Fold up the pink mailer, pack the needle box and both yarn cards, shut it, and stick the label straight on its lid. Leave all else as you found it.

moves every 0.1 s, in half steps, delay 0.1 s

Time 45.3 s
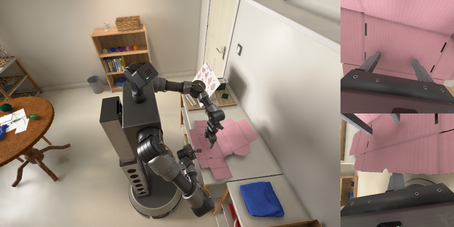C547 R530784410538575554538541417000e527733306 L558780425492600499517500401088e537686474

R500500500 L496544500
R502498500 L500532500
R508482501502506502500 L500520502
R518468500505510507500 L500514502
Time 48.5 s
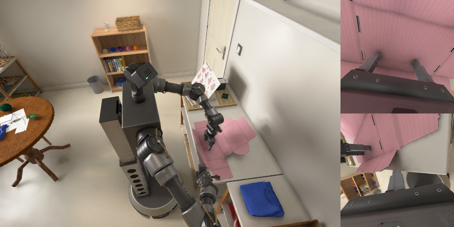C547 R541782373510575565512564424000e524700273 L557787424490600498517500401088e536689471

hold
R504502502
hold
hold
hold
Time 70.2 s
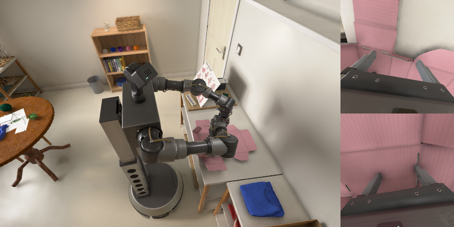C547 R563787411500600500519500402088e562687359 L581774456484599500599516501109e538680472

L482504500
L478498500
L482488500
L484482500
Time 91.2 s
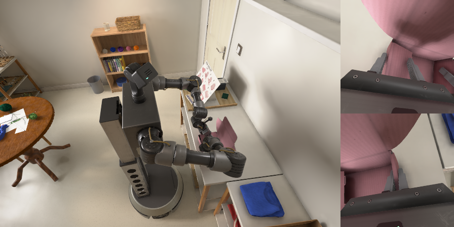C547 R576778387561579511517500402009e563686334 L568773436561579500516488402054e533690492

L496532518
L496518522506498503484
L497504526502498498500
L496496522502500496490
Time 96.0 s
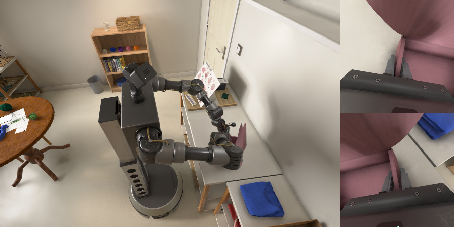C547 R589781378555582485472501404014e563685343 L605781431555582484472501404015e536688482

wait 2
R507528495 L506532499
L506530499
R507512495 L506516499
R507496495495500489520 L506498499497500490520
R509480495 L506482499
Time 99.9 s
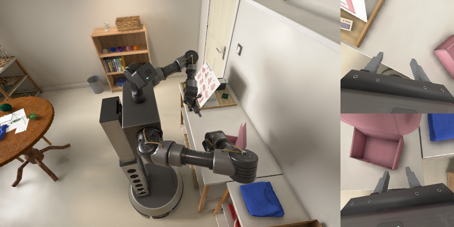C547 R566749376540590518520511403045e560653315 L543751478539590517540500408075e527650513

hold
hold
B500500505
B500500513
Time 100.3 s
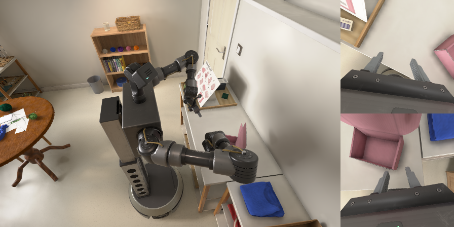C547 R566749376540590518520511403045e559653315 L543751478539590517540500408075e527650513

B500500522
B500500531
R500500504 L498500504 B500500540
L498500502500498500500 B500500549
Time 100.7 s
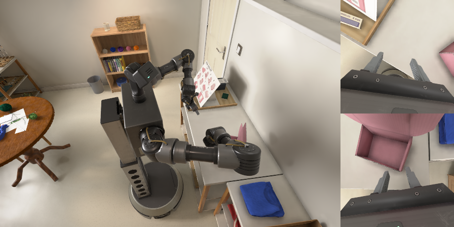C547 R568749385538590521528511405045e565653323 L537751486538590520547500412075e520650518

R500500502500498500500 L498500502 B500500555
B500500562
L498500502 B500500566
R498498502 B500500571
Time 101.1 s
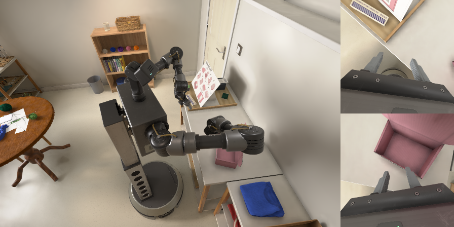C547 R569750408534590528545511411045e576653344 L521751502533590527562500422075e500650529

B500500575
B500500579
B500500581
B500500581
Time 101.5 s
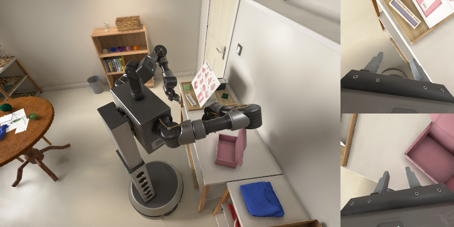C547 R564749438526590535564511424045e586653377 L496751518526590534578500438075e470650540

B500500581
R500500500 B500500580
B500500577
B500500574
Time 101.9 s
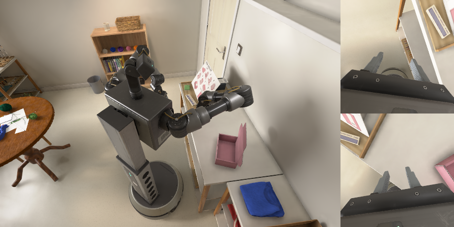C547 R552749467517590540580511442045e588653413 L467751529518590539591500459075e436650543

B500500570
B500500563
B500500556
B500500549
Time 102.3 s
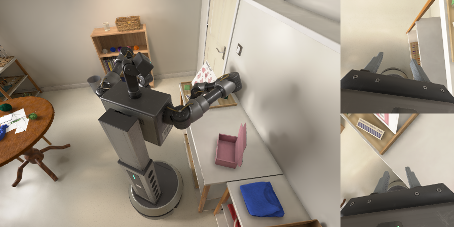C547 R536749489509590543591511459045e583653445 L440751532509590542598500478075e406650539

B500500542
R502500498 B500500534
L502500500 B500500525
B500500516
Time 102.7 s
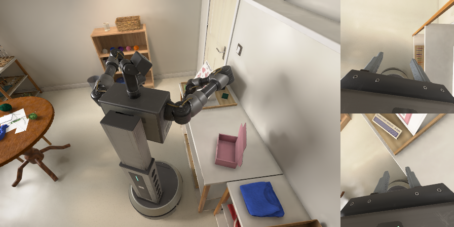C547 R526749500503590544595511471045e576653463 L425751531504590543600500490075e389650534

R502500496 L504500498 B501500507
B507500501
B519500499
B534500500
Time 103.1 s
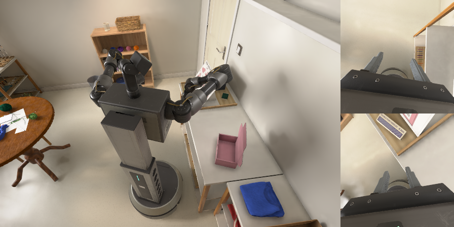C547 R525749502503590544596511472045e575653468 L424751532503590543600500492075e386650533

R501504510498502500500 B546500500
B554500500
B559500500
B558500500
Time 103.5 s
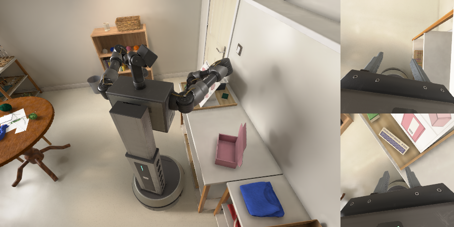C547 R531749523503590543595510472045e580653486 L430751553503590543600500492075e391650551

B552500500
B544500500
B531500500
R498498496 B516500500
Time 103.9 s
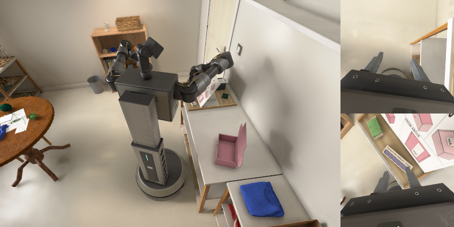C547 R537750544503590543595510472045e586653508 L436751573503591542600500492075e398650573

B504500498
B499500494
B499500487
B500500480
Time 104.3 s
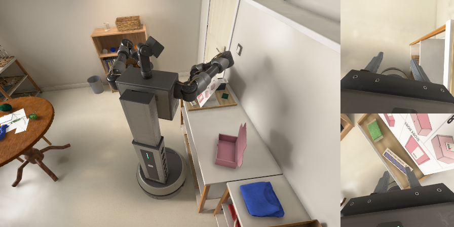C547 R538749544504590544595510471045e588653511 L438751574504590543600500491075e400650577

R504504504 B500500473
L504500502 B500500467
R500498496 L502498498500502500500 B500500461
B500500455
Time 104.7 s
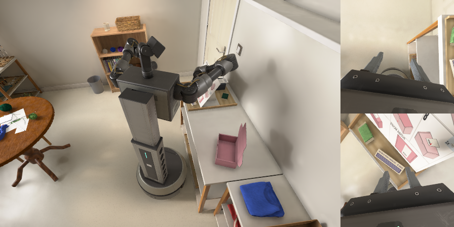C547 R547750537507590543592510462045e592653500 L449751576508590542598500482075e410650581

B500500451
R502500500 B500500445
L502500500 B500500440
B500500436
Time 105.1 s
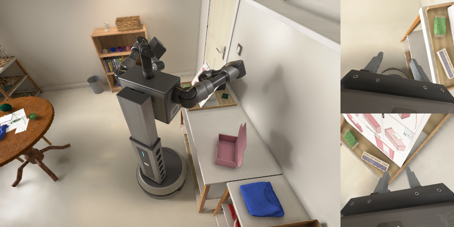C547 R560749521514590541585510448045e599653479 L469751575514590540594500466075e430650586

R500500496 B500500433
B500500428
L500500500 B500500425
B500500421
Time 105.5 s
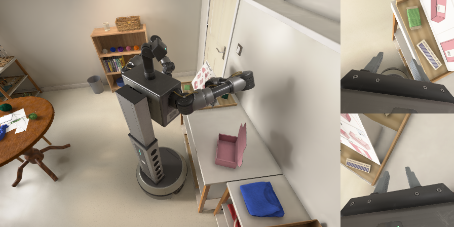C547 R572749497522590537572510432045e602653448 L496751569522590536585500447075e458650588

B500500420
B500500418
B500500417
B500500416
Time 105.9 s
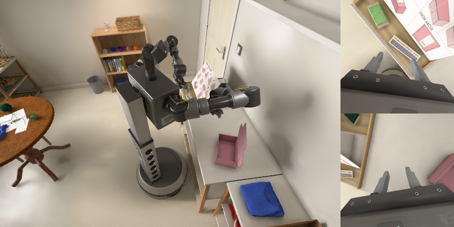C547 R581750466531590531553511416045e598653412 L524751554531590530570500428075e492650582

B500500414
B500500416
B500500417
B500500418
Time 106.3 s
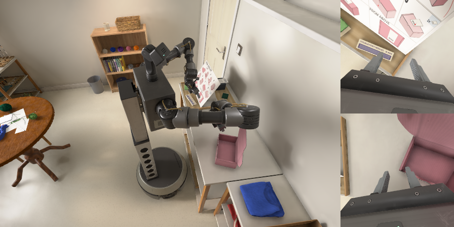C547 R581750433538590522530511405045e583653376 L549751533537590521549500413075e525650568

B500500419
B500500422
B500500425
B500500427
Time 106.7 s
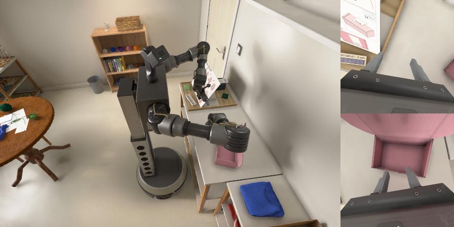C547 R574750402542590512506511401045e562653347 L566751507541590511526500404075e552650547

B500500432
B500500434
B500500439
B500500445
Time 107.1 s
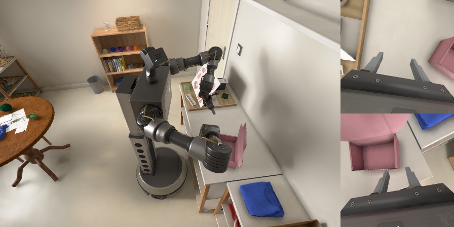C547 R561750378543590503486511402045e538653326 L576751482543590503506500400075e571650523

B500500450
B500500455
L500500502 B500500462
R502500502 B500500468
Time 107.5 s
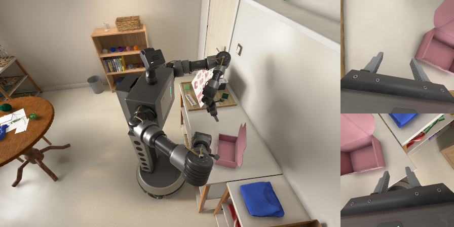C547 R550750363543590497471511405045e518653314 L580751464542590496491500400075e581650504

B500500474
L500500502 B500500480
R500498502 B500500486
L500500504 B500500492
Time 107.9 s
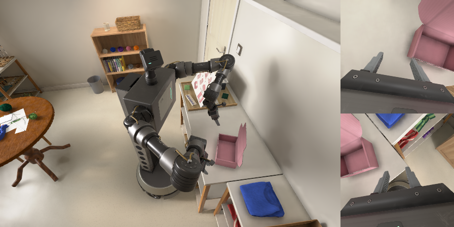C547 R544750356543590494464511407045e506653309 L581751455542590493484500401075e585650493

hold
R502500502
hold
hold
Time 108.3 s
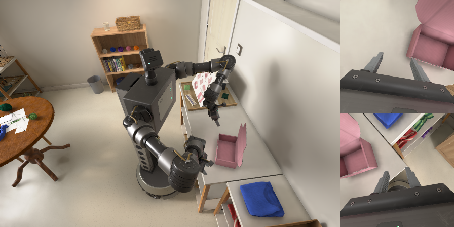C547 R543749356543590493463510407045e505653309 L581751454542590493483500402075e586650492

hold
L477518530499504532500
L452536562496508564500
L436542584485516575500
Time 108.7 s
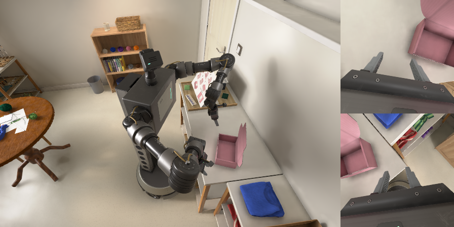C547 R543750355543590494464511408045e505653309 L577753457529596493482498402075e587651498

L429540592473524568500
L420536597461526552500e422564724
Re500500500 L416528598452522538500e384568720
L418520601448516517500e349562708
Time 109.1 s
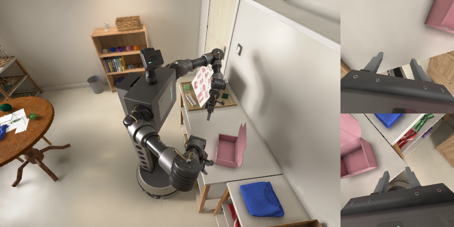C547 R543749356543590493464510407045e505653309 L563762476484595472473469409075e578664544

L424514603445508503500
L429508610452496493500
L432508618463482488500
L440506625479466488500e298472595
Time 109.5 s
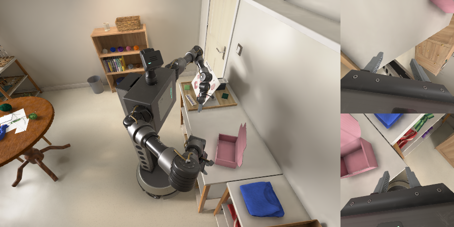C547 R543749356543590493464510407045e505653309 L547764498482579442471439426075e544673582

L449506630497452492500e311456562
L461508635512438499500e326452535
L473510636522430504500e344454517
L481512639527426509500e369456503
